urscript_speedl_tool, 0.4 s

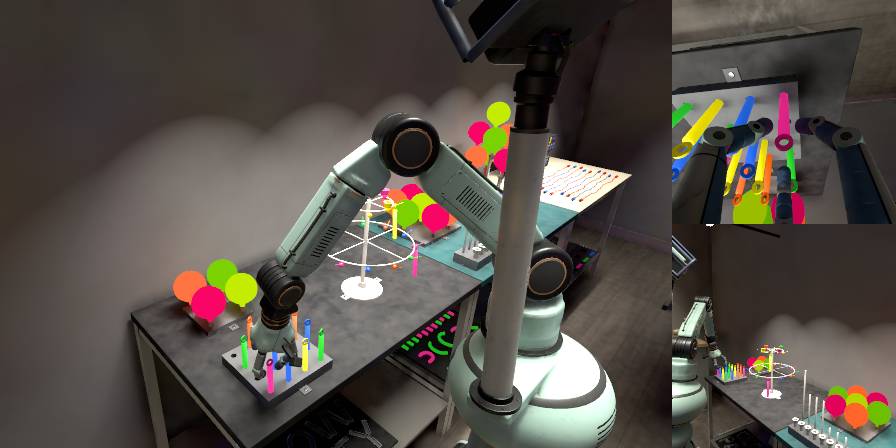R -124 696 746, -15 97 18, -98 -12 -15, 53, tips 0 -23 147, 19 11 147, -51 29 147. Base. Camera 1579, 2 42 91, 100 -4 0

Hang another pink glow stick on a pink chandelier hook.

speedl(in_tool([0.000, 0.000, 0.000, 0.00, 0.00, 0.00]), a=5)
rq_move(170)
set_thumb([0.000, 0.014, -0.002])
set_index([-0.007, -0.005, 0.001])
set_middle([0.000, 0.000, 0.000])
set_base([0.000, 0.000, 0.000])
